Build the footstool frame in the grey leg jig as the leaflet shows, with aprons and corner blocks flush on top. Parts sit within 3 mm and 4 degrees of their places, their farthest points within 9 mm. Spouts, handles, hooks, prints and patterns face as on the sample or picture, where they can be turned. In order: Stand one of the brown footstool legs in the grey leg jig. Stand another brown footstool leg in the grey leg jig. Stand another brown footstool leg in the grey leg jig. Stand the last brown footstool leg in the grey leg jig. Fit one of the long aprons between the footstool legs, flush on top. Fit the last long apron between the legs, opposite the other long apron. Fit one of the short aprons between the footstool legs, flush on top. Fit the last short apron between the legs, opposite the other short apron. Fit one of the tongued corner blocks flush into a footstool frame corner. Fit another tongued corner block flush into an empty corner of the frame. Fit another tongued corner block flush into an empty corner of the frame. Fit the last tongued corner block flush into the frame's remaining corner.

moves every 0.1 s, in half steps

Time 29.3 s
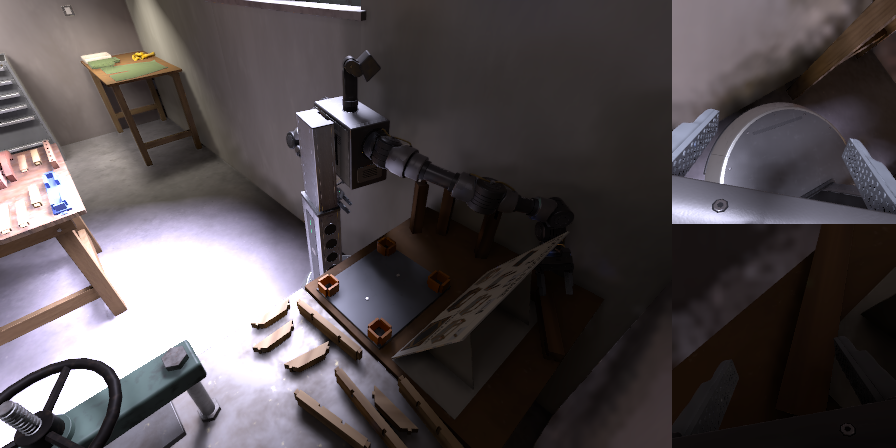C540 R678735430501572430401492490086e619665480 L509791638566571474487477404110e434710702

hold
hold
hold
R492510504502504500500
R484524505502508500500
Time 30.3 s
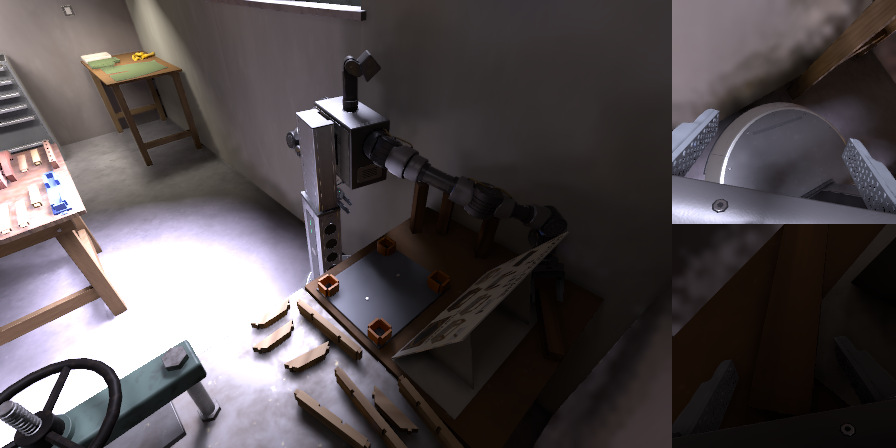C540 R674746432500575434400499500086e618670480 L509791638566571474487477404110e434710702

R502524498507502490500
hold
hold
R500500500
R500500500500500500460
R500500500500500500460
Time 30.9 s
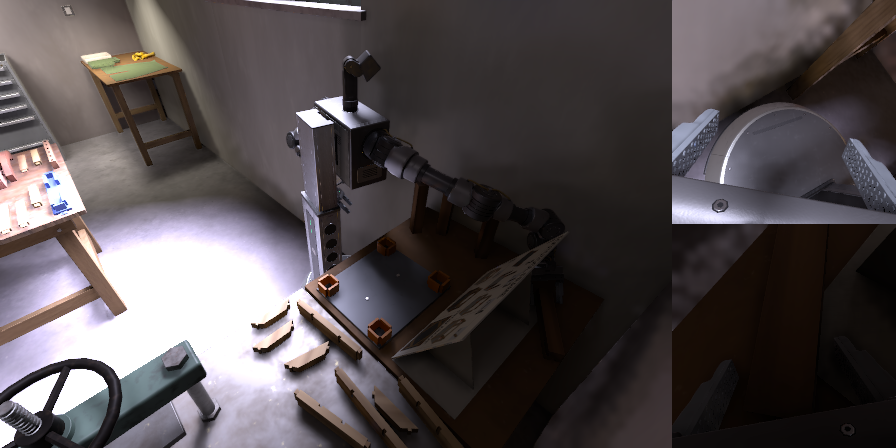C540 R674749431502577436400503500086e616671478 L509791639566571474487477404110e434710702

R500500500500500500460
R500500500500500500460
R500500500500500500460
R500500500500500500460
R502502500500500500490
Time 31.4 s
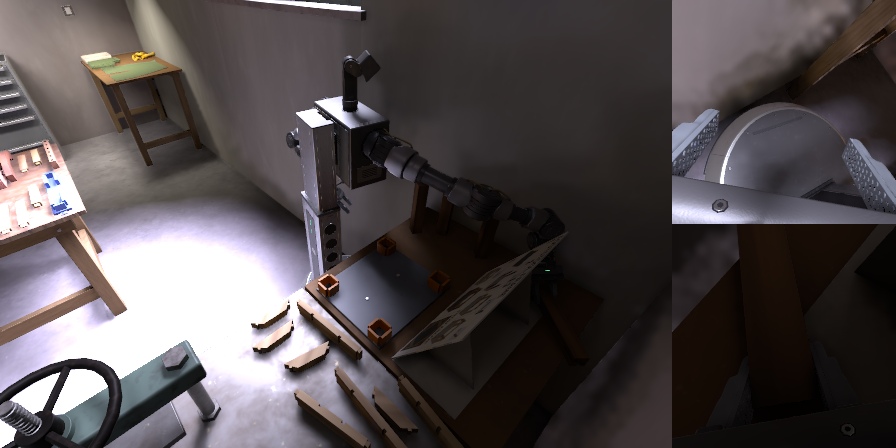C540 R674748432501576436400502501044e617671479 L509791639566571474487477404110e434710702

R500502498500500500490
R500502498500500498490
hold
hold
hold
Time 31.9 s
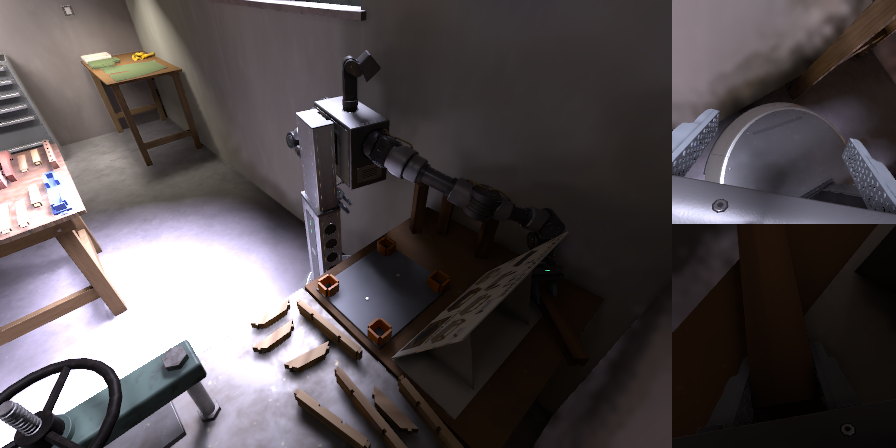C540 R674748432502576435400503501044e616671478 L509791639566571474487477404110e434710702

hold
hold
R508498506502494498500
R515492515502490498500
R527482528502484496500
R532472538500478494500
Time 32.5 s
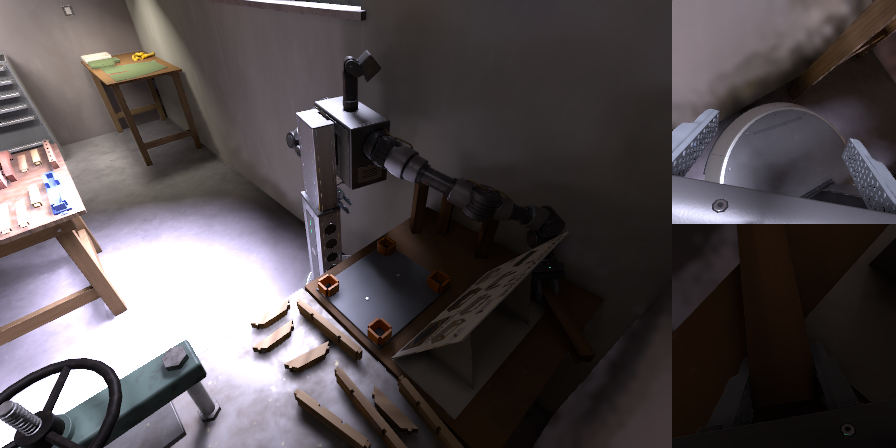C540 R678747435508578437400505493044e615670476 L509791638566571474487477404110e434710702

R535460548500472492500
R535452550501470490500
R533440548501468488500
R530432544497470488500
R522418533489474485500
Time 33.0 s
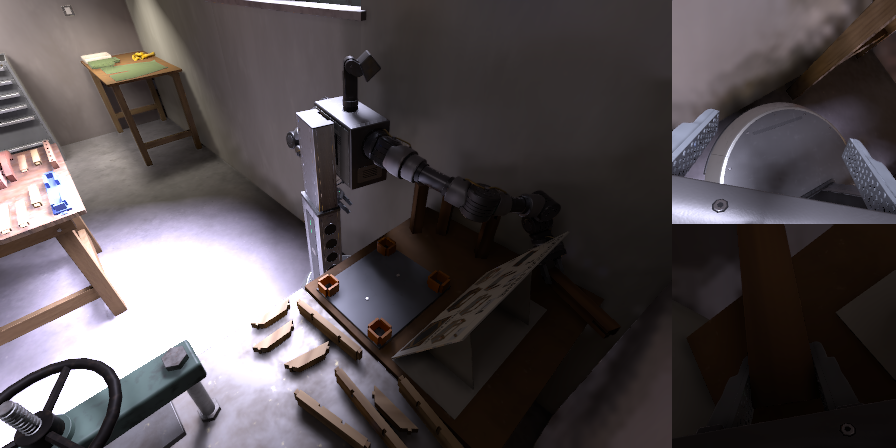C540 R686733446530575442406513468044e609663468 L509791638566571474487477404110e434710702

R515406523481482485500
R509400511477488483500
R508400504475490483500
R506404492473494482500
R507408486471498482500
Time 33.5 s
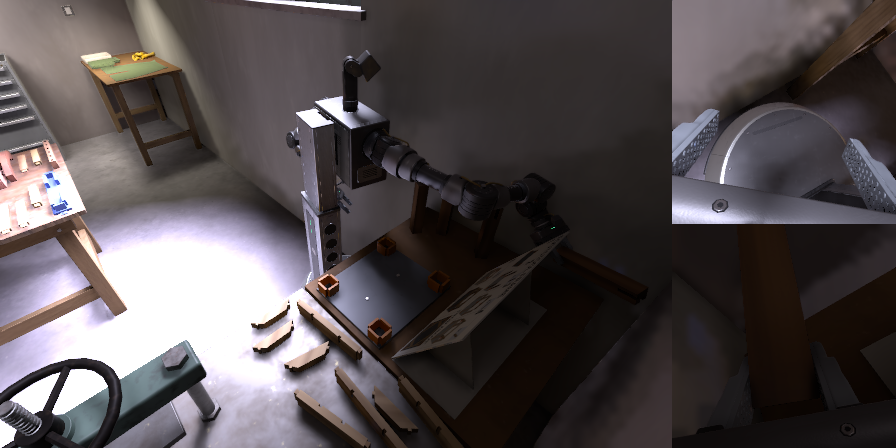C540 R688710448546557432412518456044e605657463 L509791638566571474487477404110e434710702

R509412480471502480500
R509416478471504480500
R509418474469504480500e500486500
R507422474471506482500
R507426474473506482500
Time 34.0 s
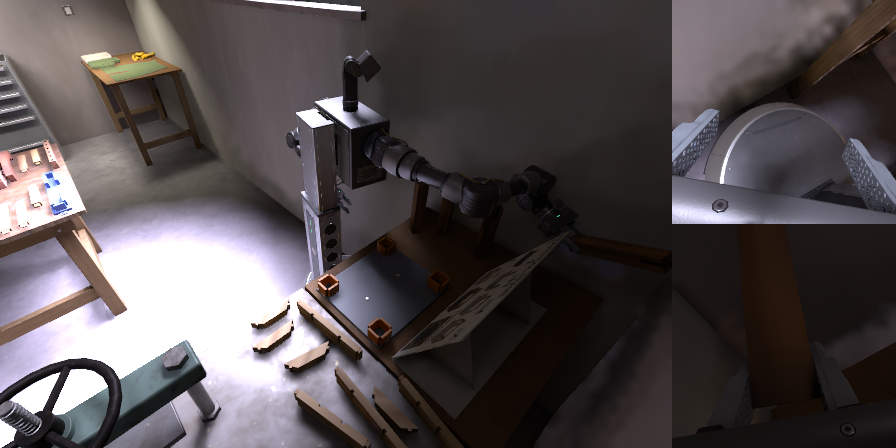C540 R690690442550532419414521454044e605654462 L509791638566571474487477404110e434710702

R505438478477504485500
R505454482481504487500
R503466488486502491500
R502480496492502496500
hold
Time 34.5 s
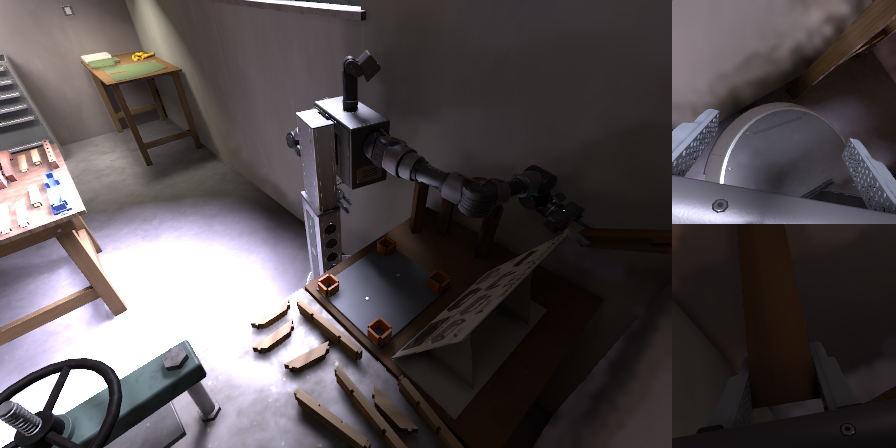C540 R691681438550518415414522454044e604653461 L509791638566571474487477404110e434710702

hold
R498500500
hold
R498494500 L500496500
R500484502e498484500 L500486500e500484500
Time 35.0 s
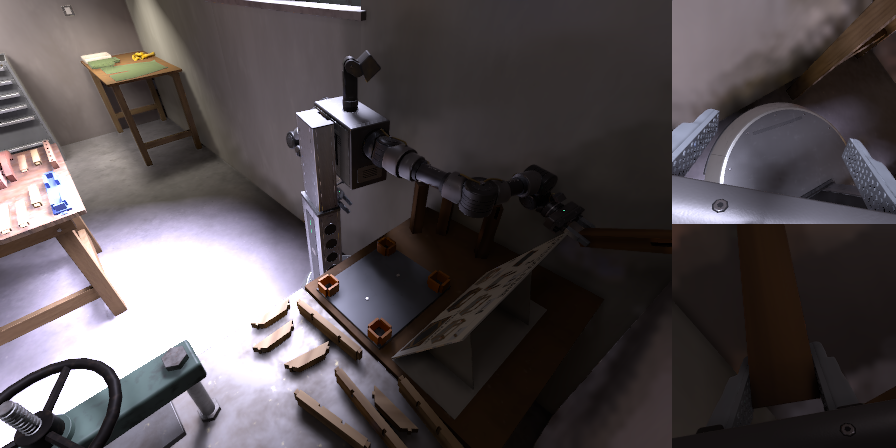C540 R691681438550518415414522454044e604653461 L509791638566571474487477404110e434710703

R500468502e500468500 L500470500e500468500
R498452500498500498500e500454500 L498454500e500454500
R498442500e500452500 L498444500e498450502
R498442500e500452500 L498444502e498450502
R500448502e500454500 L500450502e498452502
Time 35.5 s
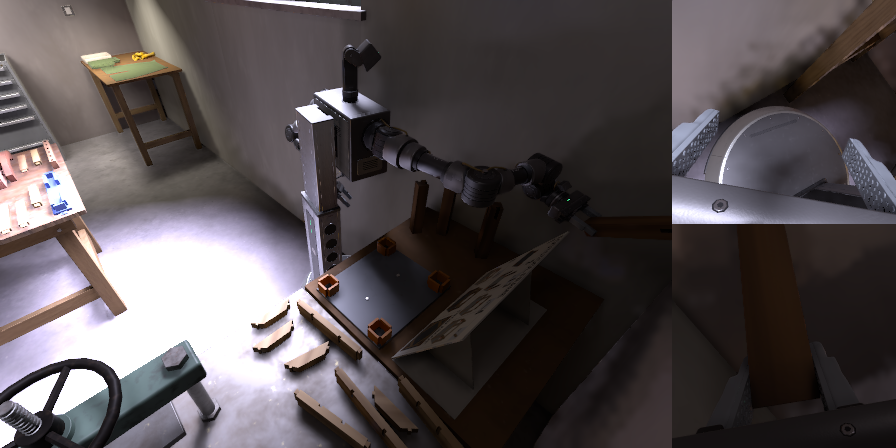C540 R691669438550518415414523454044e604644461 L509779639566571474487477404110e434700703

R500454502e500456500 L500456500e500454500
R500454502e500454500 L500456500e500454498
R498450500e500452500 L500454500e500454500
R498452500e500454500 L500456500e500454500
R498454500e500454500 L498456500e500454500
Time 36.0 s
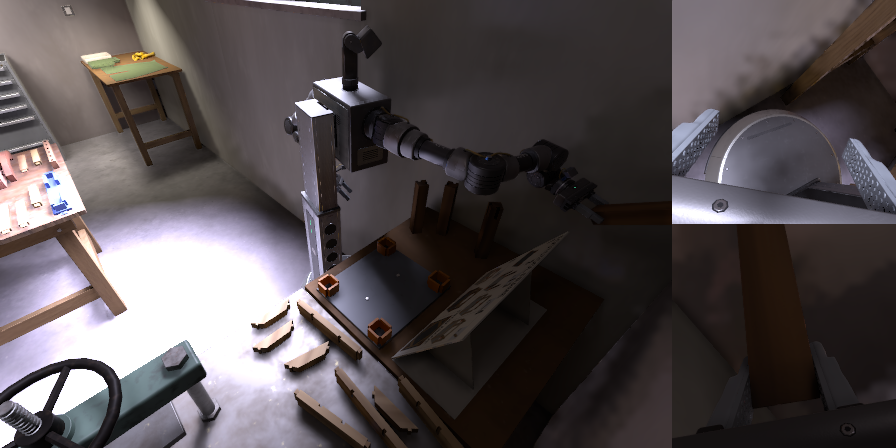C540 R691658438550518415414522454044e604632461 L509768638566571474487477404110e434689703

R500462502e500458500 L498464500e502458498
R500474502e500466500 L500476500e502468496
hold
hold
hold
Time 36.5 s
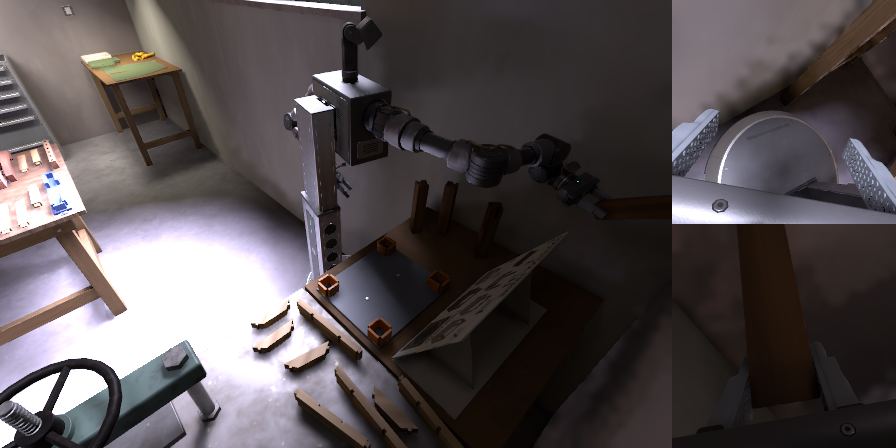C540 R691654439550518415414522454044e604626461 L509764638566571474487477404110e434683702

hold
hold
hold
B497500500
B490500500
L498498500 B481500500
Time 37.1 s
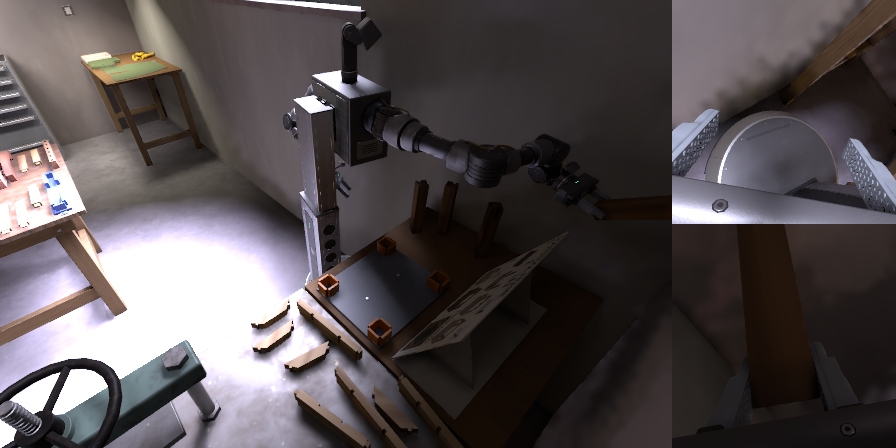C540 R689654438550518415414522454044e602626461 L507764637566571474487477404110e433683701

B473500501
B466500501
R494494498 B459500501
B452500501
B446500501
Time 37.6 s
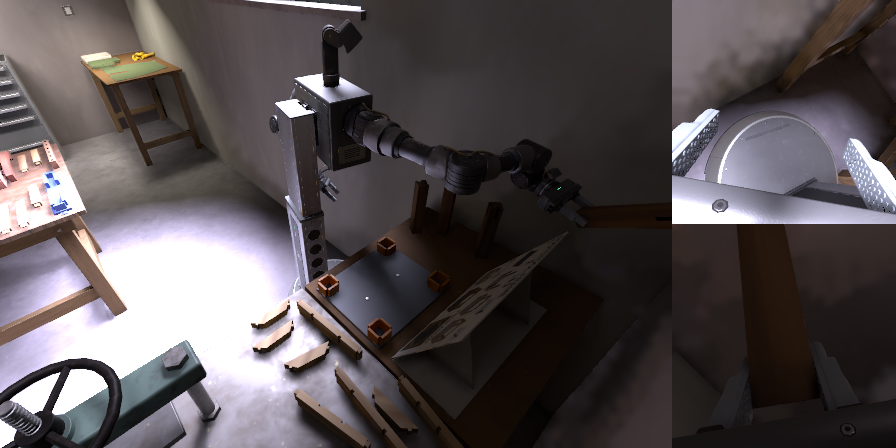C540 R671654429550518415414522454044e585626453 L488764628566571474488477404110e415683693

B441500501
B437500501
B433500502
B430500502
B428500502
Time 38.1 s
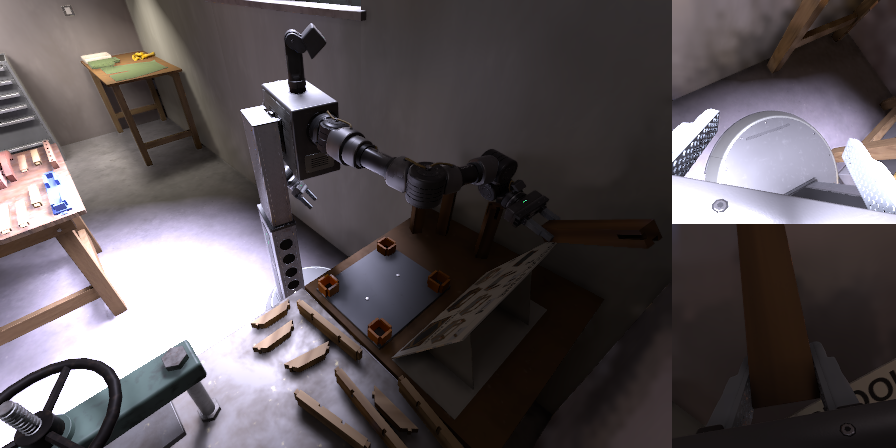C540 R639654414551518416414522453044e555626438 L456764613566571475488477403110e384683678

B427500502
B428500502
B428500501
B429500501
B433500501
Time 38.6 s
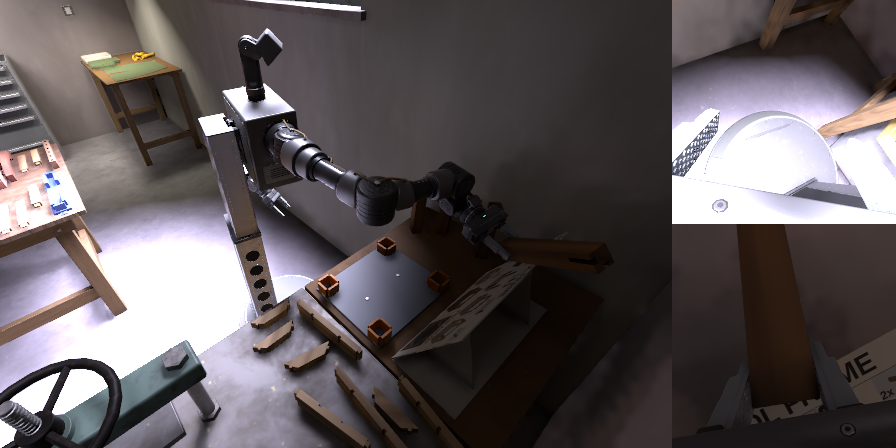C540 R605653398551518416415523453044e521626422 L421763596566571475488477403110e348683661

B437500501
B440500501
B445500502
B451500501
B457500501
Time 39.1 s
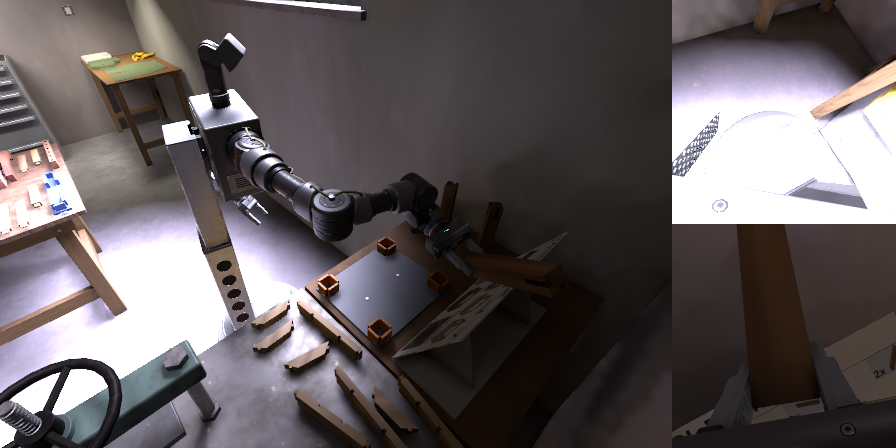C540 R579653386551518416415523453044e494626408 L394763583566571475489477403110e320683647

B465500501
B472500501
B479500500
B487500500
hold
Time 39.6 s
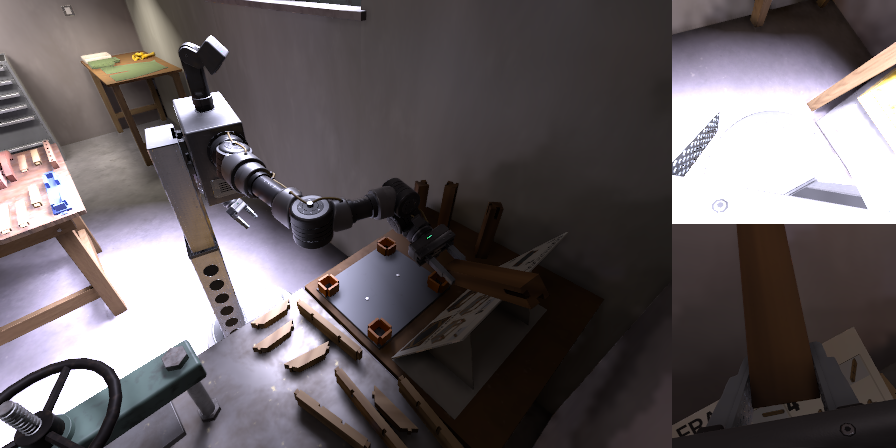C540 R569653381552518416415523452044e482626402 L383763578566571476489477403110e308683640

hold
hold
hold
hold
R496496502 L500498500500500500470
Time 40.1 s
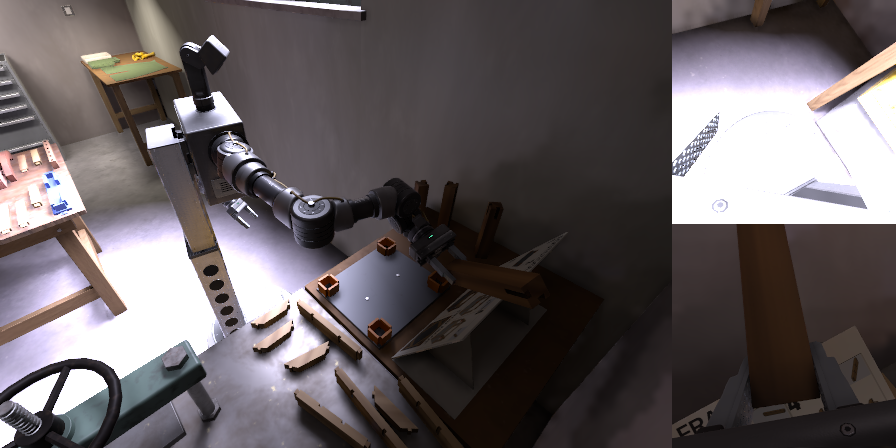C540 R569653381552518416415523452044e482626403 L384763578566571476489477403110e308683640

R501498520500494500500 L516496501494498498500
R506498544500486502500 L538492502488494493500
R508498571500476504500 L564486502480492491500
R507494589500470506500 L578480500475492489500
R506494603502466506500 L592472501469492486500
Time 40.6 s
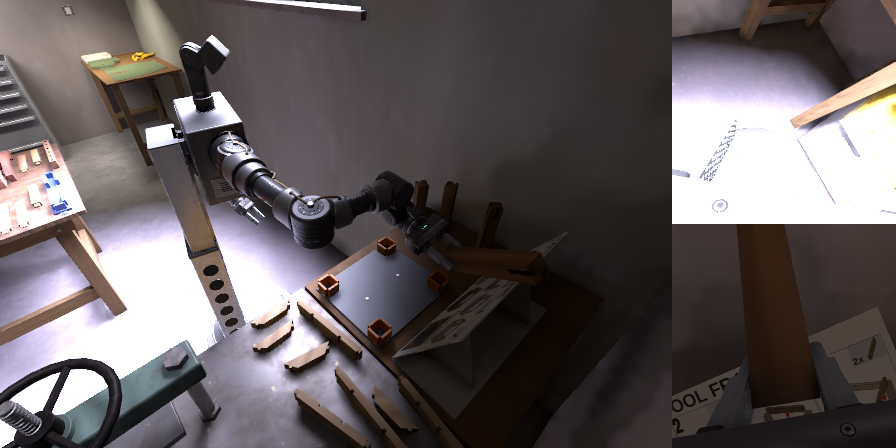C540 R571653395564520426423520439044e481626402 L396760578572562470492464407080e312685642

R504492610502464506500 L596466501465492488500
R502492614502462508500 L598462503463494490500
R500492614500460508500 L596458505460496492500
R496492612500460508500 L592454505460498492500
R490490612500460508500 L590450505460500494500
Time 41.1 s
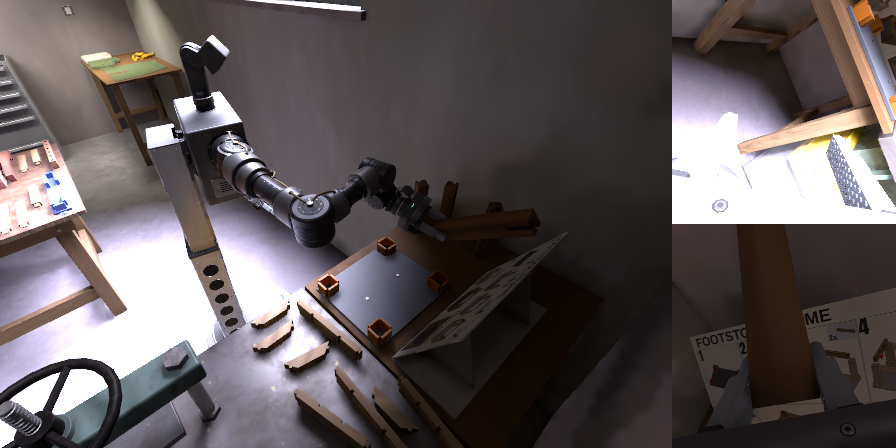C540 R571652423583526451446516418044e482625403 L420750578578544456492437423080e324689647

R486488611499460510500 L588446505460502498500
R482488609497460510500 L582444509462504502500
R478488609498460508500 L580440510462506504500
R474488607498460508500e500488500 L573436512462510506500
R468486604500460508500e500488500 L567434516461512510500
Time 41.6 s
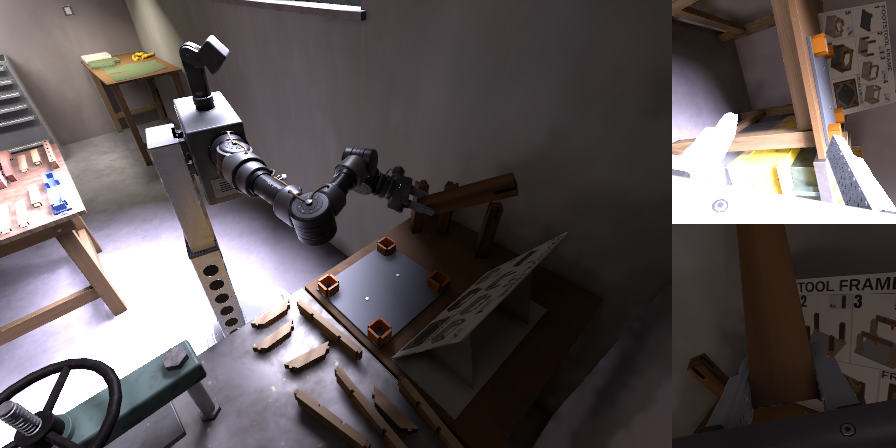C540 R566649449592533480475511404044e482624403 L440736581574529440491415448080e338689653

R464486604500460508500e500490500 L563432520463512514500
R462488602502458506500e496494496 L557432521467514518500e562478540
R460488602502458506500 L555430523469514520500e562476541
R458490598504458506500 L547432527471514524500
R457486596504460508500 L542426530472514527500
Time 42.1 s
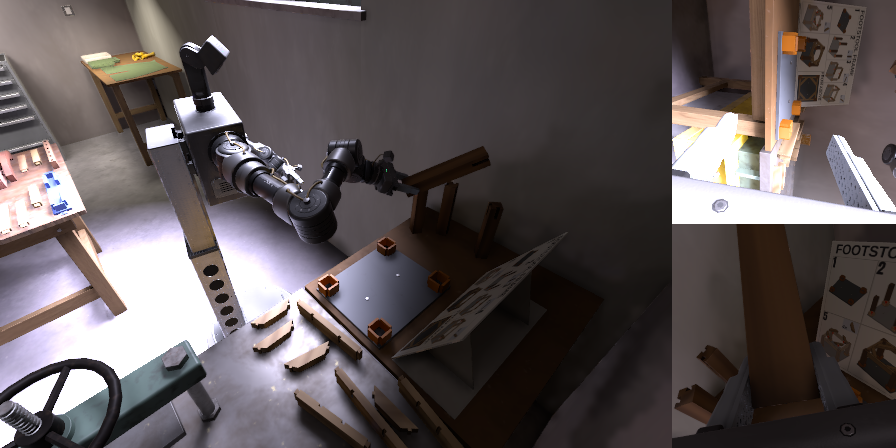C540 R557647473591540512508512401044e482622403 L453719586563522425502404473080e353683662

R453488592504460508500 L536428534476514529500
R451488593504458508500 L534428538480514531500
R451492589502458506500 L528430540484514535500
R451492585502458506500 L524428541486512537500
R449494581502458508500 L520428541488510539500
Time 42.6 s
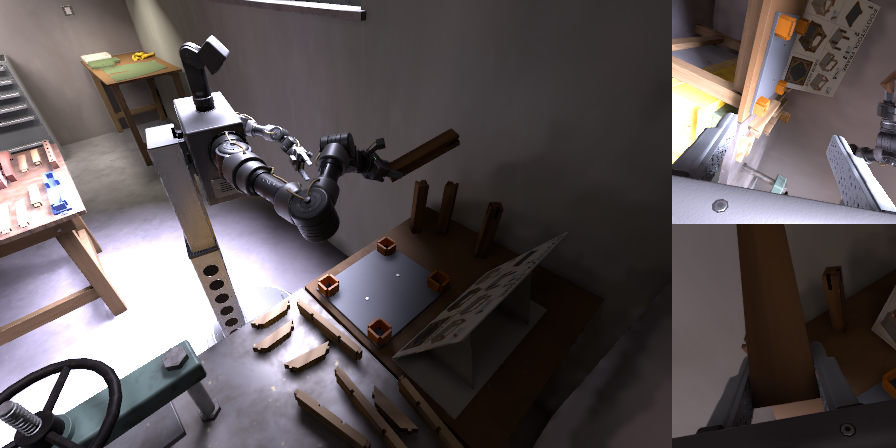C540 R545646494578546542540514410044e483622404 L460702595547526416528405486080e365673670

R448494579500458508500 L516430543492508540500
R446496575500458506500 L514432543494506540500
R448496573498458504500 L512432545496502540500
R448496569496460504500 L510432543500500540500
R446498567494460504500e519494519 L508432540502498540500e525462511
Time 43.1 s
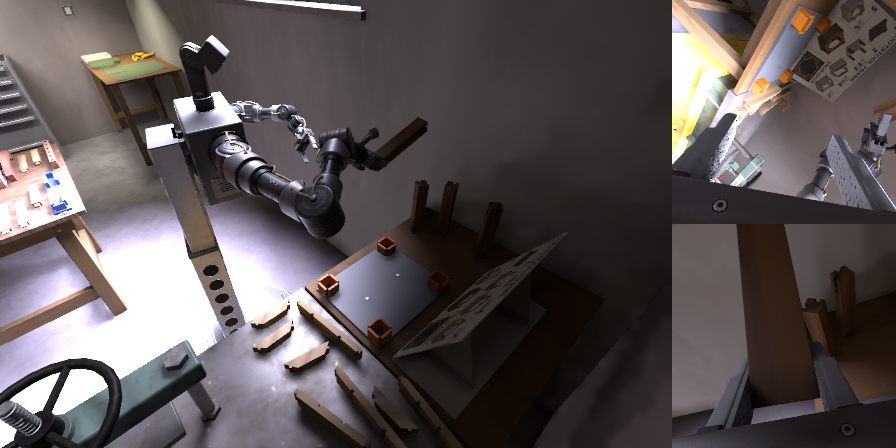C540 R532645512556552564568515428044e486622407 L463685606535537414557419489080e375660676

R446498563494460504500 L506434536502496540500e537440516
R447498561494458502500 L506434532504494540500
R447498559494458502500 L506430532506490540500
R449500555494460500500 L505436526506488538500
R449500555492460500500 L507432522506486538500
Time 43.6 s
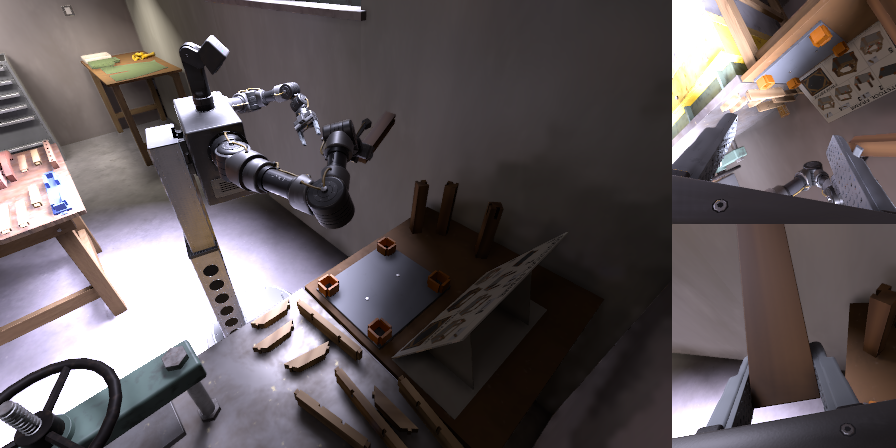C540 R519645527530557576589512456044e492621414 L465669614527550418582443492080e383646679

R449500555492460498500 L507434518506484536500
R447498555492458498500 L505434514508482537500e530430504
R447498555494458496500 L506434508508480535500e526418505
R447496553494460496500 L506432502508478535500e522408503
R447498551494460496500 L506432498506476532500e518414501
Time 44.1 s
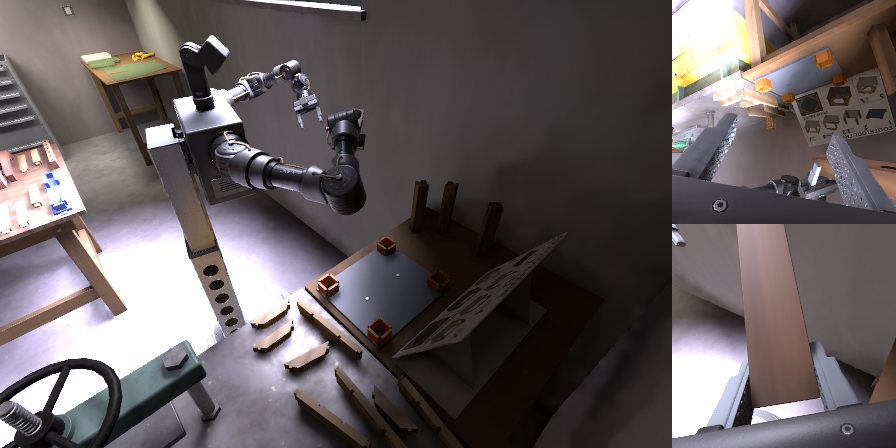C540 R507645540504563578599508488044e501620426 L467653616523562425595470504080e390628680

R449498551494460496500 L504434494506476530500e516416493
R449498551494460496500 L505436490506474530500e519420489
R449496553494460496500 L505434484508472531500e519416487
R449496551496460494500 L505436482506472528500e515420485
R455496546498464494500 L505440480507474524500e513424483
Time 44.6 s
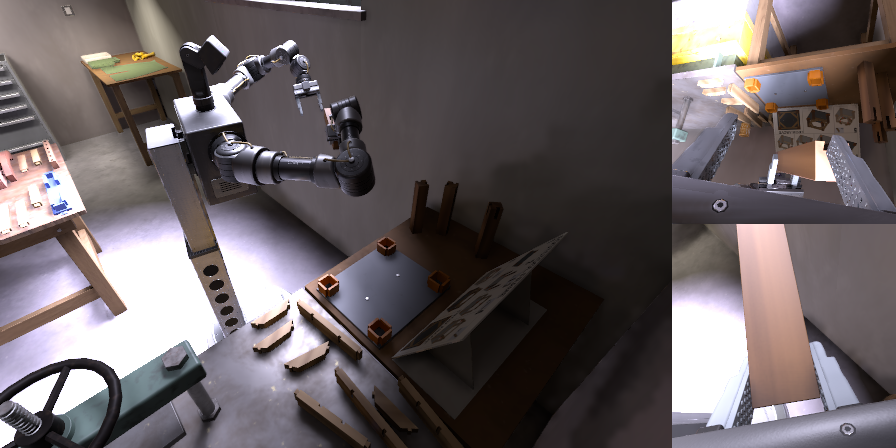C540 R495645553481567571597504522044e508617442 L468637613522572434596493525080e394608678

R460496540498468496500 L503448480505476520500e513440483
R468496530498476496500 L501460484503480514500e509458486
R479496523500482498500 L501472488501486510500e505470490
R487498513 L500484494502492506500
hold
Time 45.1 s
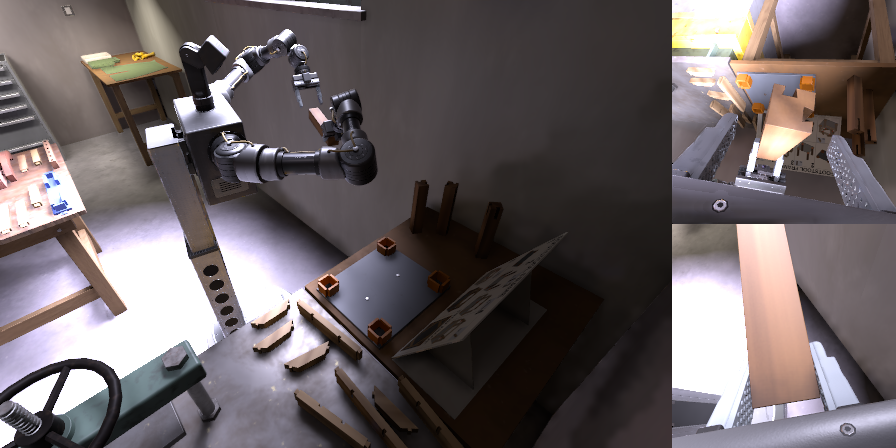C540 R489645559472569566593502538044e511615453 L468630610523576439593502538080e396597674

hold
hold
hold
B500500498
B500500492
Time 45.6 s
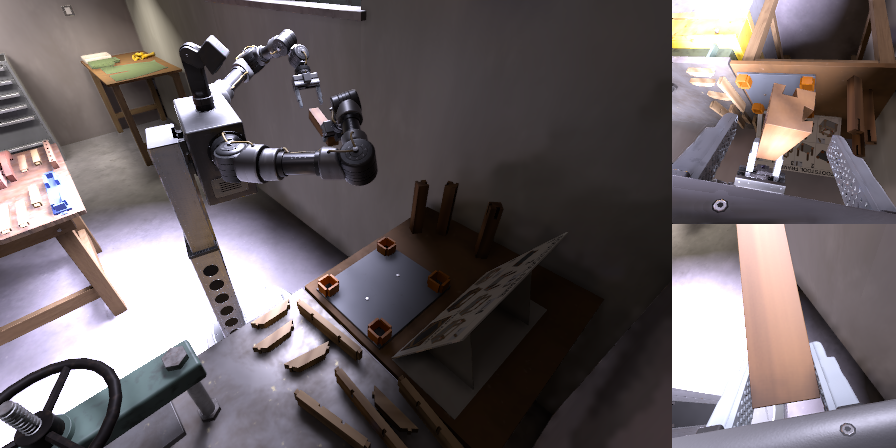C540 R489645559472569567593502537044e511615453 L469630610523576439593502537080e397597674

B500500482
B500500472
R502498494 L502500494 B500500463
B500500454
B500500446
